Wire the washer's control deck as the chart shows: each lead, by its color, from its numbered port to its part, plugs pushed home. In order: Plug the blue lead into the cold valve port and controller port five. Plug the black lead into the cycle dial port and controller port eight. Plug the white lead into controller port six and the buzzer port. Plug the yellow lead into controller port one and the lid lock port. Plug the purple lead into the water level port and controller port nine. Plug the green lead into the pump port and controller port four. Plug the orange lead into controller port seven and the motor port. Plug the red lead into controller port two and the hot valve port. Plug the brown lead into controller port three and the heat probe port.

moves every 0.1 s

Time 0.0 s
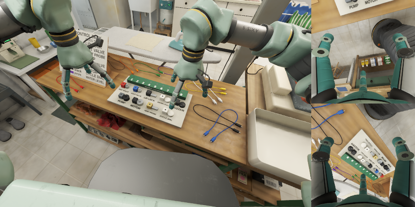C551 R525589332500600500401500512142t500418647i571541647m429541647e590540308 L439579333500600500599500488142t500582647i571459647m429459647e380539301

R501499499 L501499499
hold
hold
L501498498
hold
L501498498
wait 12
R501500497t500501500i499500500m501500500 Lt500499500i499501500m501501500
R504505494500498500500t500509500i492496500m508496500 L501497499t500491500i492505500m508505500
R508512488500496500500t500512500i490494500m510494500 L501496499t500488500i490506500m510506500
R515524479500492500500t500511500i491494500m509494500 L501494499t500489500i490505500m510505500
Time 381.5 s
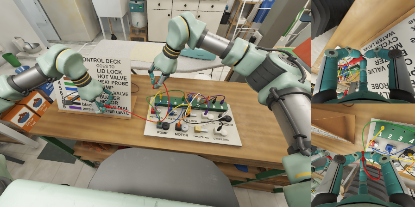C551 R501597355471596500581525448007t500489646i509505646m489506646e577554314 L444611333525597498409524532013t500515631i514493632m489494632e375570293

R550529537494526471500 L540461506492489472500
R541539530497521476500 L545487508490488468500
R530543521498516482500 L547506508489489467500e511542495
R518542511500509489500 L541515507490490471500
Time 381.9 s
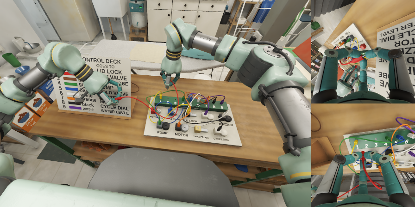C551 R515610365497600499570501429007t500489646i509505646m489506645e569550315 L460606335558581492420558516013t500515631i514493632m489494632e377578293

R509538504 L531514505492493478500
R503528500t500522486i473484479m526484480 L518508502496495487500
R501520499t500518490i479488485m521487486
R501510498 L503500499500499498500
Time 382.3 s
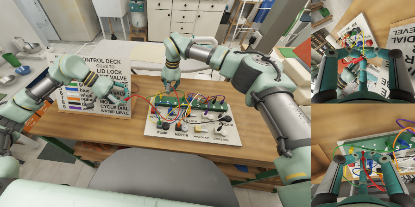C551 R516620366500600500569500427007t500489646i509505646m489506646e567556316 L466609336570571492430571508013t500515631i514493632m489494632e380587291

hold
hold
hold
hold
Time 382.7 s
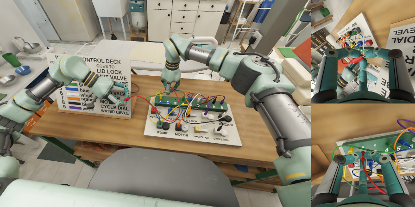C551 R516621366500600500569500427008t500489646i509505646m488506646e567557316 L466609337570571492430571508013t500515631i514493632m489494632e380587291

Lt500498499i493503495m507502496
hold
hold
R500502498501500499500
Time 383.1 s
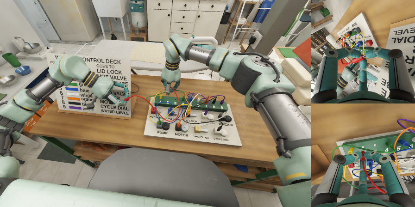C551 R516621366500600500569500427008t500489646i509505646m488506646e567557316 L466609337570571492430571508013t500515631i514493631m489494632e380587291

R500507498502500499500
R500514498503500498500
R501519498503500498500
R501521498i478487484m522488485
